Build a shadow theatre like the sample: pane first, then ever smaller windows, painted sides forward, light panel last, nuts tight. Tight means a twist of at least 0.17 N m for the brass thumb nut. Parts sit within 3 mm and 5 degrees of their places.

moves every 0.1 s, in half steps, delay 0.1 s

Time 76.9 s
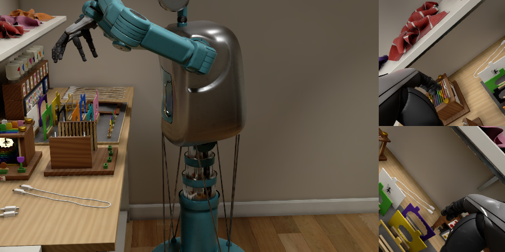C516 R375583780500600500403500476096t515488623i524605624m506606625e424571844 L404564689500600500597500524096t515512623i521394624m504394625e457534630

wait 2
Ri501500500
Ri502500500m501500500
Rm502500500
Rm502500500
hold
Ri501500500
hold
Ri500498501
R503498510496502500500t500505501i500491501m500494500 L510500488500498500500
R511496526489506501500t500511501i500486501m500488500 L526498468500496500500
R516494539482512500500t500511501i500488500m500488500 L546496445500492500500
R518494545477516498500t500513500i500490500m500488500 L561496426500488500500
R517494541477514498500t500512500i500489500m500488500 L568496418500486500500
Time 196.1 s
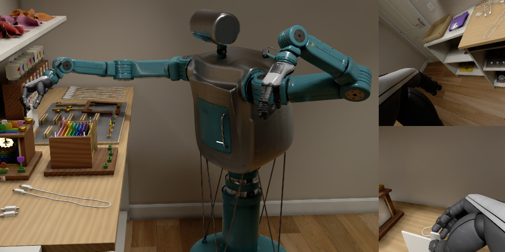C516 R348619726506571430400502494007t515536624i524558626m507558625e428599803 L559590610500600500552500585096t515512623i521394624m504394625e633579649

Rt500504500i500494500m500495500
Rt500504500i500494500m500495500
R500496500t500504500m500495500
R500484500t501504499i499497499m500499499
R500468500t501509496i498496497m499497497
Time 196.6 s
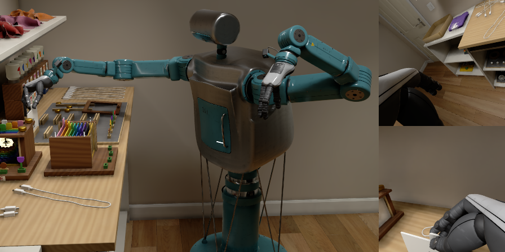C516 R348617726506571430400502494000t515538625i524552626m507553626e428599803 L559590610500600500552500585096t515512623i521394624m504394625e633579649

R500462500t502514495i498494497m499496497
R500466500m499495497
R500482500i498493498
hold
hold
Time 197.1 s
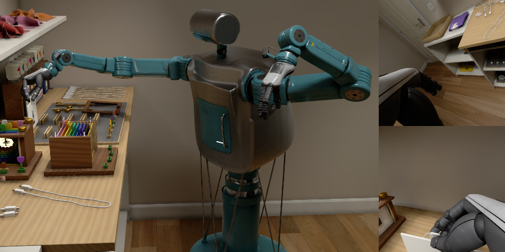C516 R348612726506571430400502494000t515539624i524552626m506553625e427596802 L559590610500600500552500585096t515512623i521394624m504394625e633579649

R514488479
R530478458
R545466434e497482486
R554460421498502501500e495478478
R559454413e494478467
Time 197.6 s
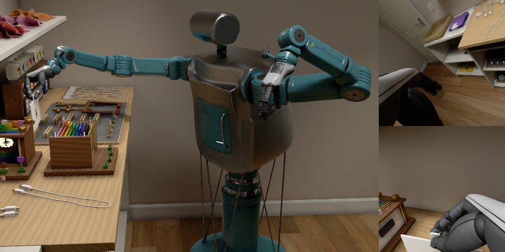C516 R356605713505571429400502495000t515539624i524552626m506553625e426593799 L559590610500600500552500585096t515512623i521394624m504394625e633579649

R561454413e494476458
R559454413
R557456414499502503500
R556454413
R555454411
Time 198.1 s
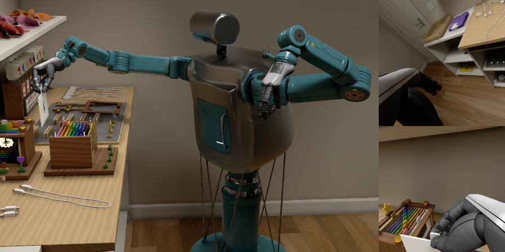C516 R371593689503570429400501496000t515539624i524552626m506553625e425587785 L559590610500600500552500585096t515512623i521394624m504394625e632579648

R554454409
R552456408498502501500e515464420
R552458408e521462419
R553462410499502503500e528466418
R549480416e529478425
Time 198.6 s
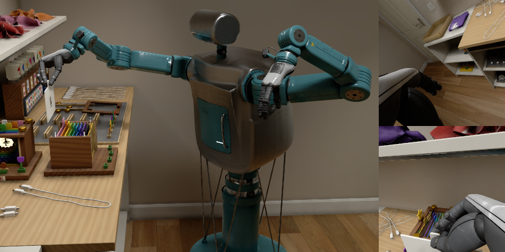C516 R386581662502570428400499497000t515539624i524552626m506553625e429578763 L559590610500600500552500585096t515512623i521394624m504394625e632579648

R540500430
R524520459
R508528485
R502520499
hold
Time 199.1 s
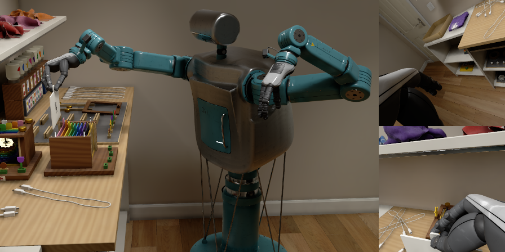C516 R390585654501570428400499498000t515539624i524552626m506553625e432579755 L559590610500600500552500585096t515512623i521394624m504394625e633579648

R500502500t501512495m500495498
hold
R500502500
R503516501498502501500
R504530500496504500500
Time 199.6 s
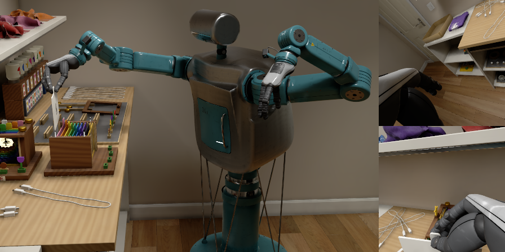C516 R391588654500569428400499499000t514539624i524552626m506553625e431580756 L560590610500600500552500585096t515512623i521394624m504394625e633579649

R502534499
R500528500
R501516502
R502510499
hold
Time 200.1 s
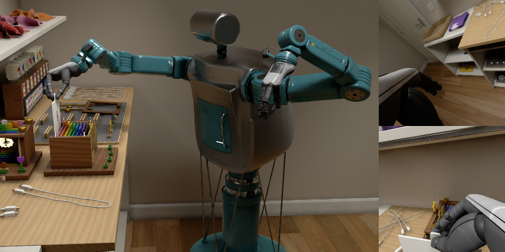C516 R391592654500568427400499500000t514540623i524552626m506553625e430584758 L559590610500600500552500585096t515512623i521394624m504394625e633579649

hold
R500494496
R500482496
R504476494504504503500
R505478497507508505500
R505486497507508505500
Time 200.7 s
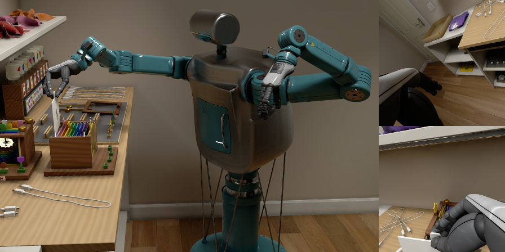C516 R391588653498569428400498501000t514539623i524552626m506553625e432581755 L559590610500600500552500585096t515512623i521394624m504394625e633579649

R503494496506506504500
R500498500504504503500
hold
hold
hold
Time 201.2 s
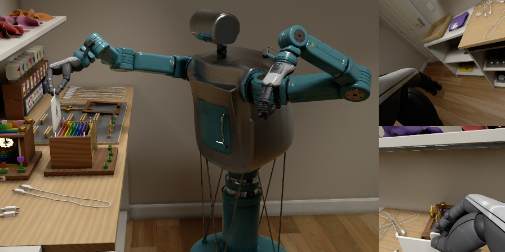C516 R391587653493572431400495505000t514539623i524552626m506553625e433579753 L559590610500600500552500585096t515512623i521394624m504394625e633579649

R501508502497502499500
R502518504496504500500e493506513
R499526503496504500500
R498524501
R500516500t502511496
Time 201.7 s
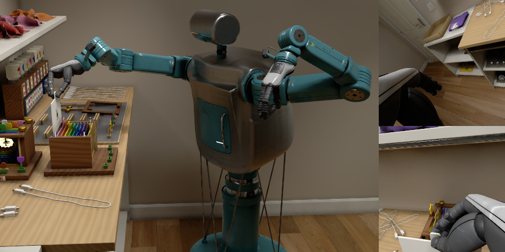C516 R391592654492570429400496508000t514539623i524552626m506553625e432581755 L559590610500600500552500585096t515512623i521394624m504394625e632579648

hold
hold
hold
R498512501
R496526502
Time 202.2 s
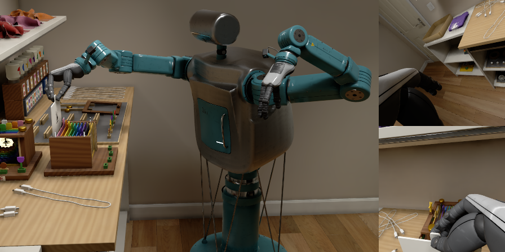C516 R391594654492570429400496508000t514539623i524552626m506553625e431582755 L560590610500600500552500585096t515512623i521394624m504394625e632579648

R496546502
R500558500499500498500
R500566500
R501566502e495528507
R501558502
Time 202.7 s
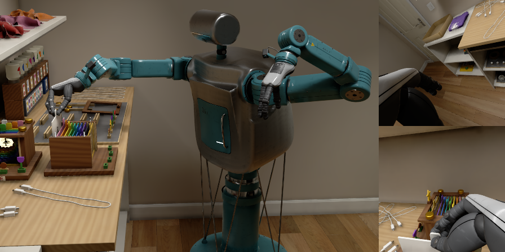C516 R391610654492570429400496508000t514539623i524552626m506553625e430590757 L559590610500600500552500585096t515512623i521394624m504394625e632579648

R500546500
R500536500
R500524500t501508498i499495498m499495498
Rt500503499i500498499m500498499
R500502500t500499500i500501500m500501500
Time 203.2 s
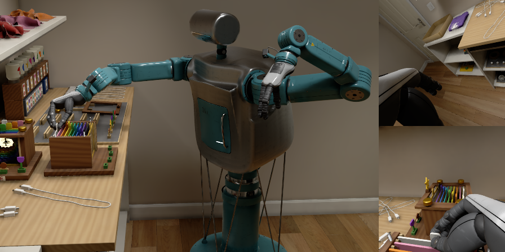C516 R391617654492570429400496508000t514539624i524552626m506553625e429595758 L559590610500600500552500585096t515512623i521394624m504394625e633579649

Ri500502500m500502500
Rt500498500i500502500m500502500
Rt500497500i500502500m500502500
Rt500494500i499506500m500505500
Rt500492501i499506500
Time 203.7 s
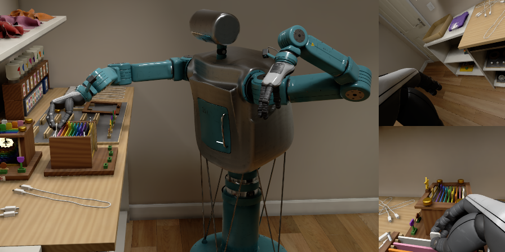C516 R391617654492570429400496508006t515537623i524557626m506558625e429595758 L559590610500600500552500585096t515512623i521394624m504394625e633579649

Rt500491501i500505500
Rt499491502
Rt499491502
Rt498492502
Rt499497501
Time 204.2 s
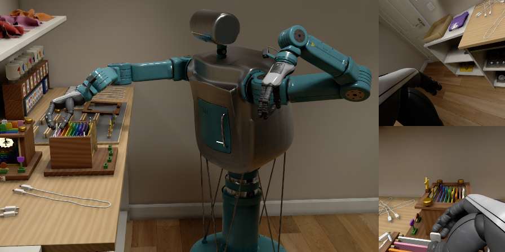C516 R391617654492570429400497508017t516529625i524561626m506561625e429595758 L559590610500600500552500585096t515512623i521394624m504394625e633579649

Rt499499500
hold
Rt499500500
R502490499t499500500
R500472500t498498500i500501500m500502500
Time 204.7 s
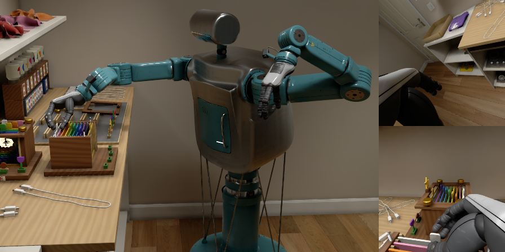C516 R391616654492570429400497507016t515530625i524561626m506561625e430594758 L559590610500600500552500585096t515512623i521394624m504394625e633579649

R496454506501500502500t499499500
R495448516t500502500
R486458543505498502500e488472533
R474478576513496504500e481476564
R467496598519494506500e479486581
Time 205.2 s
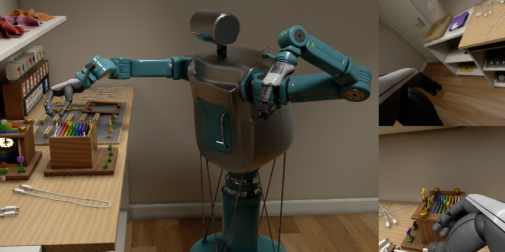C516 R388606663492573433400494506016t515531625i524562626m506562625e427588765 L559590610500600500552500585096t515512623i521394624m504394625e633579649

R465508603521494505500e482494583
R466514601522494504500e488496578
R466516601523492506500e494496575
R466516601526492507500e498496575
R466518601526492507500e502498573
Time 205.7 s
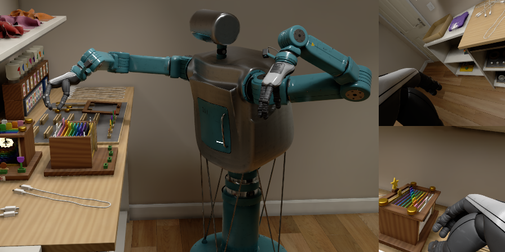C516 R379610694491587451401488497016t515531625i524562626m506562625e425587787 L560590610500600500552500585096t515512623i521394624m504394625e633579649

R468518600526492507500e505500572
R468516600527492509500e508496563
R468516600529492508500
R465518599529490508500
R465520599528490506500
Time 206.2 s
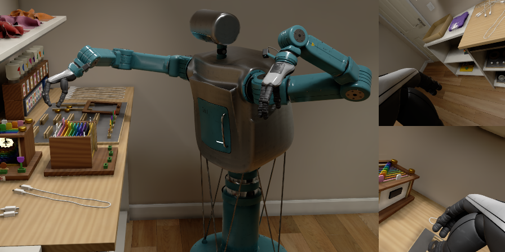C516 R372615719488595471402484486016t515531625i524562626m506562625e428587804 L559590610500600500552500585096t515512623i521394624m504394625e633579649

R468518600526492507500
R468518600526492507500
R468518600527492509500e519500551
R466518601526492507500e520498548
R468518600523494506500e522504547 Le502498504
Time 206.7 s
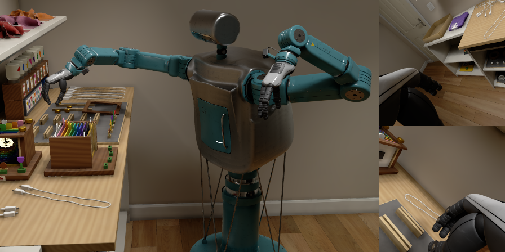C516 R363620747484598494405483474016t515531625i524562626m506562625e433588818 L559590610500600500552500585096t515512623i521394624m504394625e632579648

R468518600522494507500e522510543
R467518602522494507500e524506542
R467520598518494504500
R470518590513496504500
R478514572508498503500
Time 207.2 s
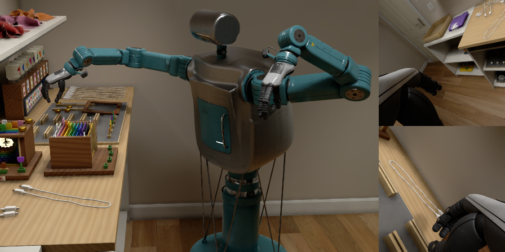C516 R355625774479597509407483466016t515531625i524562626m506562625e440590829 L559590610500600500552500585096t515512623i521394624m504394625e633579649

R484508548
R490504525
hold
hold
hold
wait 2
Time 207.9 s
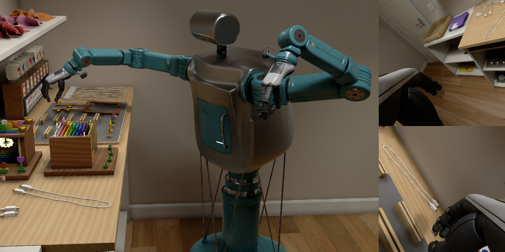C516 R353626781479597511407483466016t515531625i524562626m506562625e441591831 L559590610500600500552500585096t515512623i521394624m504394625e633579649

hold
R502500499
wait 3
B500503499
B499511496
B498521491
B497531487
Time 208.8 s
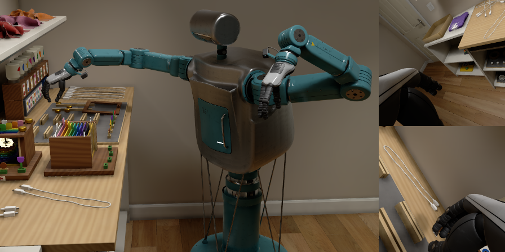C516 R355627781479597511407484467016t515531625i524562626m506562625e445591829 L560590608500600500553500585096t515512623i521394624m504394625e634579644

B496540485
B496547482
R501498497 B495554479
B495559476
B495563475
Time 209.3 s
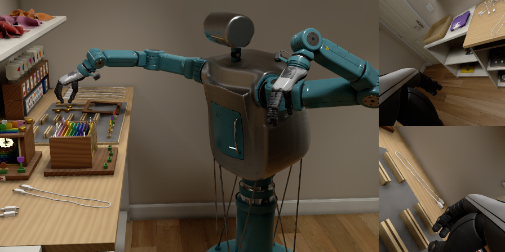C516 R376626773480597512405483474016t515531625i524562626m506562625e468591816 L566590585500600500560500580096t515512623i521394624m504394625e643579617

B494566474
B494567474
B494566474
B495563475
B495559477
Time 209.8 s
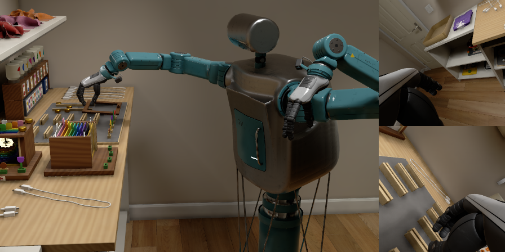C516 R399626763481597514403483483016t515531625i524562626m506562625e497591795 L572590558500600500567500575096t515512623i521394624m504394625e651579580

B495555479
B496549481
B496541483
B497532487
B498523491
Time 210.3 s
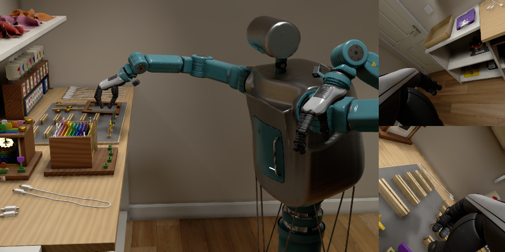C516 R417626753482597516402483490016t515531625i524562626m506562625e516591779 L574590536500600500572500569096t515512623i521394624m504394625e655579554

B499513495
hold
hold
hold
hold
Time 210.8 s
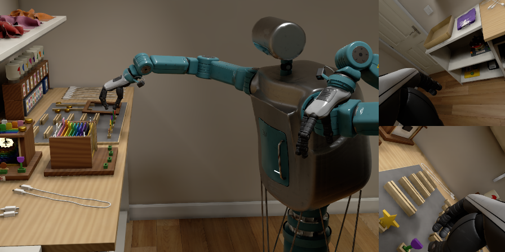C516 R420626751482597516402483492016t515531625i524562626m506562625e518591777 L574590533500600500573500569096t515512623i521394624m504394625e655579551

hold
hold
R504514495
R508528489501500502500
R510536488
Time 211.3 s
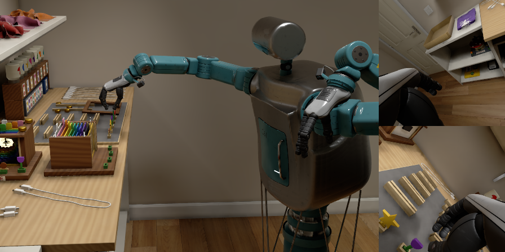C516 R421628750482597516402483492016t515531625i524562626m506562625e519591777 L574590532500600500573500569096t515512623i521394624m504394625e655579550

R507538492
R505534497
R502524499
R500514500
hold
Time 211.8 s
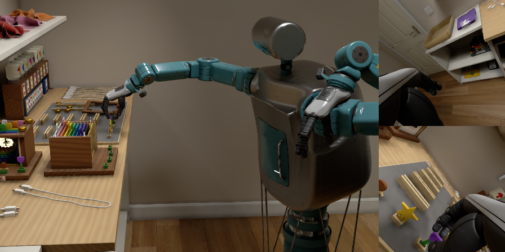C516 R422636749482597516402483492016t515531625i524562626m506562625e519593777 L574590532500600500573500569096t515512623i521394624m504394625e655579550

hold
Rt500504500i500496500m500497500
Rt500506500i500494500m500495500
Rt500506500i500493500m500495500
Rt500506500i500493500m500494500
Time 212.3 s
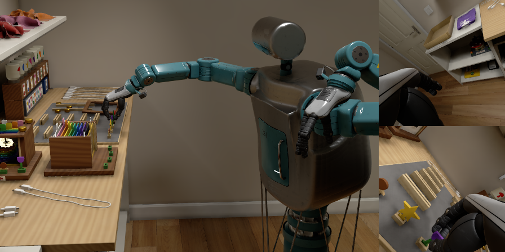C516 R422636749482597516402483492005t515537625i524556626m506558626e519593777 L574590532500600500573500569096t515512623i521394624m504394625e655579550

Rt500506500i500494500m500494500
Ri500497499m500494500
Rt500505498i499495498m500498499
Rt501511496i498493497m500497497
Rt502518493i498493497m499495496
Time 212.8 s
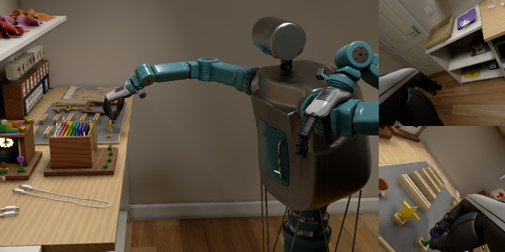C516 R422636749481597516402483492000t515537625i524552626m507553625e519593777 L574590532500600500573500569096t515512623i521394624m504394625e655579550

Rt503520492i498493497
R503498501i498492497
R500486500t502519493
R500474500
R502466499
